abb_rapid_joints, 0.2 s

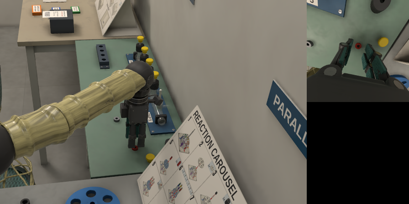R joints 111 58 71 112 -80 -85 44, 681 -290 46, -1 1 -100, 14 -99 -1, 36. Torso joints 471. Camera 616 -1268 881, 9 81 -58, 100 -7 7
MoveAbsJ [110.8,58.1,70.9,112.3,-80.0,-84.8,43.9], vmax, fine, tool0;
g_MoveTo 36.4;
Set_torso [470.7];

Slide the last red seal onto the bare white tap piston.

MoveAbsJ [110.2,58.1,70.2,112.2,-80.7,-83.8,43.8], vmax, fine, tool0;
